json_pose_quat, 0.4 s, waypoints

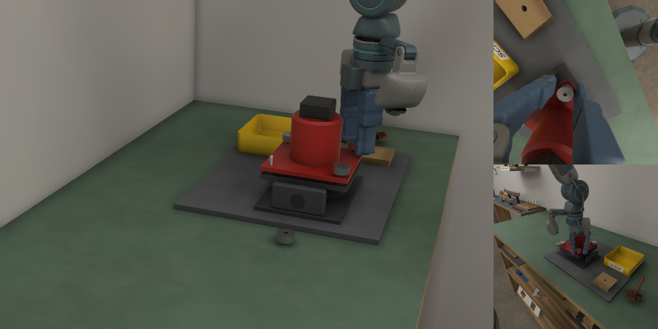R 529 40 89, 0 1 -100, -84 54 0, 34. Camera 40 1086 488, 53 -77 -36, -82 -58 4
{"arm": {"position": [0.529, 0.040, 0.089], "rotation": [0.001, -0.481, 0.877, 0.003], "gripper": 0.034}}

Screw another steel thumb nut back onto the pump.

{"arm": {"position": [0.533, 0.027, 0.090], "rotation": [0.000, -0.797, 0.604, 0.001]}}
